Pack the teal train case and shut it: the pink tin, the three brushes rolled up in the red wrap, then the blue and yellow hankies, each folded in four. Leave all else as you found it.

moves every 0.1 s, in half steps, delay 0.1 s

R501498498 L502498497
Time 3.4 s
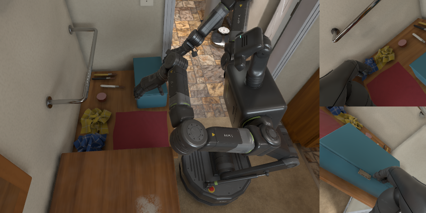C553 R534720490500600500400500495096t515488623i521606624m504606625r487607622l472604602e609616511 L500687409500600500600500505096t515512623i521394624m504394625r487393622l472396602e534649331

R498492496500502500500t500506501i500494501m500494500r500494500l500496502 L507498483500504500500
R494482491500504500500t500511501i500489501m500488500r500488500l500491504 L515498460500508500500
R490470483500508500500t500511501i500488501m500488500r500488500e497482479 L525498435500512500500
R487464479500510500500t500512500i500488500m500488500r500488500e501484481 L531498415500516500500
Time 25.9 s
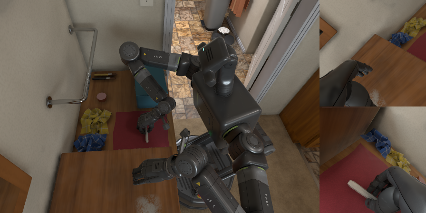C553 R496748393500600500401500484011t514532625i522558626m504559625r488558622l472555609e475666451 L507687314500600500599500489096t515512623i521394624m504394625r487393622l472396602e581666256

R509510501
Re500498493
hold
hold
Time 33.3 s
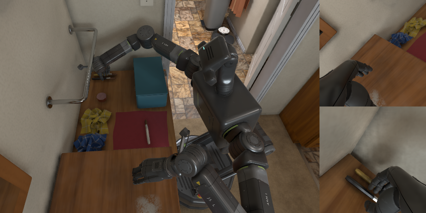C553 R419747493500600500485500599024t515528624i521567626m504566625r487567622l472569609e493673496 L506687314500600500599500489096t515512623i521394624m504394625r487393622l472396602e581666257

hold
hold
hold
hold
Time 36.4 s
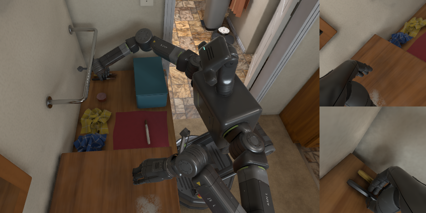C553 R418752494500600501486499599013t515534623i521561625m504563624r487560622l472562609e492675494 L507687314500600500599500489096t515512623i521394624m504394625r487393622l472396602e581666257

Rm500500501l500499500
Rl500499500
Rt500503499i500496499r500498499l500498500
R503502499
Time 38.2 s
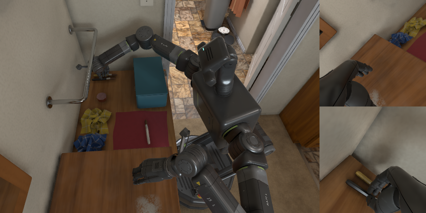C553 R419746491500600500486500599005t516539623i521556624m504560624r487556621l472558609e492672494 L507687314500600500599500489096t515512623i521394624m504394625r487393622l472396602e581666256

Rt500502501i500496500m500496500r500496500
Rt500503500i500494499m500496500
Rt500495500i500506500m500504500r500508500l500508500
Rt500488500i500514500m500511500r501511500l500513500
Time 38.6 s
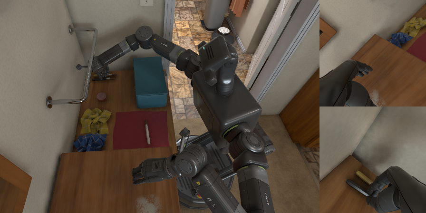C553 R418745491500600500486500599000t515539624i521553625m504555625r487551622l472553609e492672494 L507687314500600500599500489096t515512623i521394624m504394625r487393622l472396602e581666257

Rt500486500i500513500m500512500r500516500l500516500
Rt500490500i500511500m500509500r500511500
Ri500505500r500508500l501507500
hold
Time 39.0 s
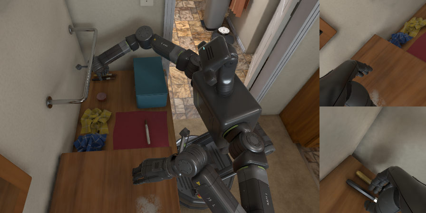C553 R418745491500600500486500599025t515526624i521566625m504567625r487566622l472569609e492672494 L507687314500600500599500489096t515512623i521394624m504394625r487393622l472396602e581666257

hold
hold
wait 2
R502502504500502500500
R502506508
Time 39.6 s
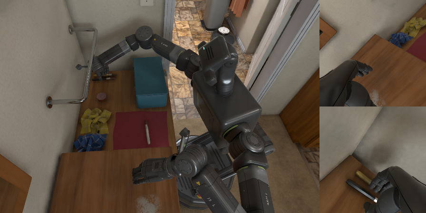C553 R418745491500600500486500599030t515524624i521569625m504569625r488570622l473572609e492672494 L507687314500600500599500489096t515512623i521394624m504394625r487393622l472396602e581666257

R502510508500502500500
R500512507500504500500
R501514503
R503514499
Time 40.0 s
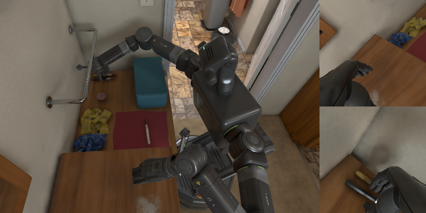C553 R418748493501600500488500599030t515524624i521569625m504569625r488570622l473572609e492673494 L507687314500600500599500489096t515512623i521394624m504394625r487393622l472396602e581666257

R503512499
R502510497
R501504491
R502500487
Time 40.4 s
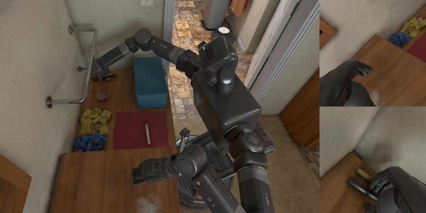C553 R418751492501600500488500599030t515524624i521569625m504569625r488570622l473572609e491674493 L507687314500600500599500489096t515512623i521394624m504394625r487393622l472396602e581666257

R503498485
R503498488
R503502492
R502506497
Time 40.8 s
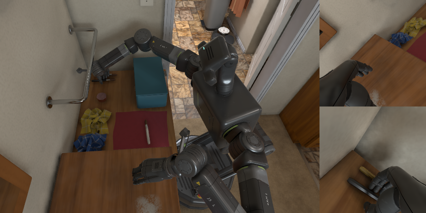C553 R419752490500600500488500599030t515524624i521569625m504569625r488570622l473572609e490675492 L507687314500600500599500489096t515512623i521394624m504394625r487393622l472396602e581666257

hold
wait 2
Rt500503500i500498500m500498500r500497500l500498500
Rt500506500i500495500m500495500r500494500l500495500
hold
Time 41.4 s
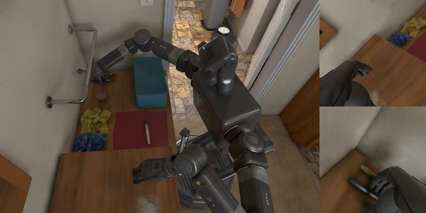C553 R419753489501600500488500599029t515525624i521569625m504569625r488569622l473572609e490675492 L507687314500600500599500489096t515512623i521394624m504394625r487393622l472396602e581666257

Rt500505500i500495500m500495500r500494500l500495500
Rt500504500i500495500m500495500r500494500l500495500
Rt500504500i500495500m500495500r500494500l500495500
Rt500504500i500495500m500495500r500494500l500494500
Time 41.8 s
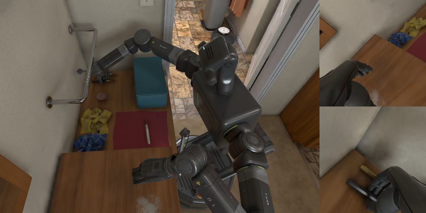C553 R419753489501600500488500599016t515531624i521563625m504562625r488562622l473565609e490675492 L507687314500600500599500489096t515512623i521394624m504394625r487393622l472396602e581666257

Rt500499500i500495500m500495500r500494500l500494500
Rt500503499i500498500m500500499r500499499l500495500
Rt500510497i500497498m500500499r500498499
Rt501517495i500496498m500500499r500498499
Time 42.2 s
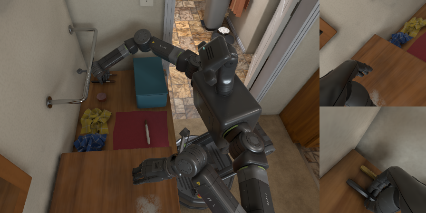C553 R419752489500600500488500599013t515530625i521559626m504558625r488556622l472558610e490675492 L507687314500600500599500489096t515512623i521394624m504394625r487393622l472396602e581666257

Rt501517495i500494497m500497499r500499499
Rt500514495i499492497r500498499
Rt500513496i499491497m500496498
hold
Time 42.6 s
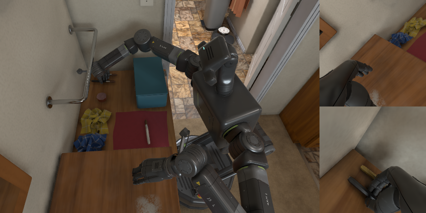C553 R419753489501600500488500599011t516534624i521561625m504560625r487558622l472557609e490675492 L507687314500600500599500489096t515512623i521394624m504394625r487393622l472396602e581666257

hold
R501490498499500502500e505510506 L503490499e493506503
R501472498e517528511 L504474501499500502500e483512503
R503456499501500503500e522534510 L506460502e478508507
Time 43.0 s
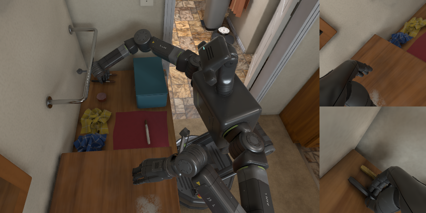C553 R418752489500600500488500599011t516534624i520560625m504559625r487557622l472557609e490676492 L507686314500600500599500489096t515512623i521394624m504394625r487393622l472396602e581666257

R503452502e522532500 L504454501e479502510
R502462501e518532488 L501462498e479502513
R501478498e514542483 L498478499501500498500e478512511
R501496498499500497500e508548484 L497496498e480522511
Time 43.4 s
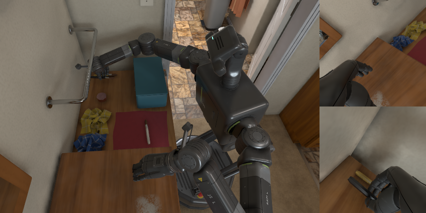C553 R418743490499600500488500599011t516534624i520560625m504559625r487557622l472557609e495682493 L507678314499600500599501490096t515512623i521394624m504394625r487393622l472396602e576667258

Re504534491 Le487518505
Rt499513496 L501498498
R503492499501500503500
hold
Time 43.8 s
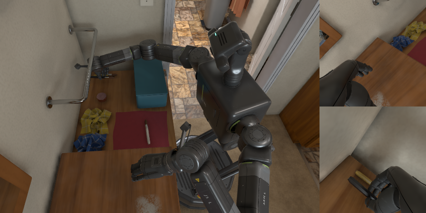C553 R418743489501600500488500599011t516534624i520560625m504559625r487557622l472557609e496689490 L506678314500600500599500489096t515512623i521394624m504394625r487393622l472396602e574670260

R504496498
R511496481500496500500
R525496459500494500500
R540494440500492500500
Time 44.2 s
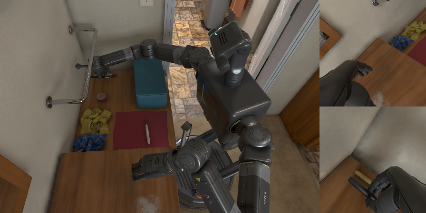C553 R419743488500600500487500599011t516534624i520560625m504559625r487557622l472557609e497689491 L507677314500600500599500489096t515512623i521394624m504394625r487393622l472396602e574670260

R548492426500490500500
R553492418500488500500
R557492413500486500500
R559492407500484500500e499506494
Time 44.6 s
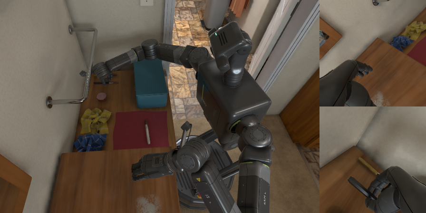C553 R428742474500600500480500598011t516534624i520560625m504559625r487557622l472557609e499690493 L507677314500600500599500489096t515512623i521394624m504394625r487393622l472396602e574670260

R557492406500484500500t498513496
R554492411500484500500
R551494414498482499500
R546494418498480499500e482498476
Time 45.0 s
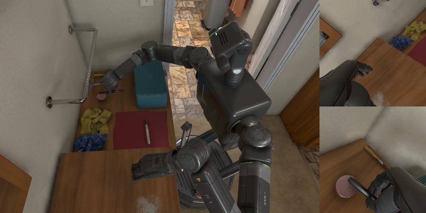C553 R440741455499600501469499595011t515533624i520560625m504559625r487557622l472557609e498693491 L507677314500600500599500489096t515512623i521394624m504394625r487393622l472396602e574670260

R541496419498480499500e475484473
R535494420500476500500e471480471
R533494419501474498500e473488465
R532494420501472498500e475494461
